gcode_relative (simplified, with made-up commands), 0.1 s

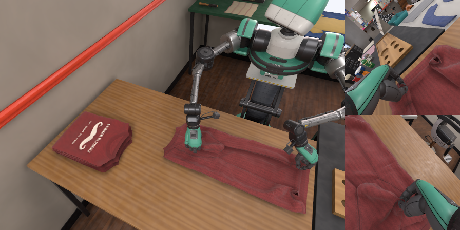R 665 -232 853, -34 -1 -94, 89 34 -32, 0, tips 15 45 122, 17 59 126, 4 56 125, -13 52 122, -27 53 109. L 577 229 846, 0 0 -100, -19 -98 0, 0, tips 18 -43 123, 17 -53 124, 7 -45 63, -10 -43 56, -22 -42 51. Base. Camera 1256 -60 1746, -60 -31 -74, -43 90 -3

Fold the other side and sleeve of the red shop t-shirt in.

T1 G91 G1 X0.8 Y-0.6 Z-1.7
T2 G91 G1 X0.2 Y1.0 Z-1.4 A0.1 B0.0 C0.8 S0.0
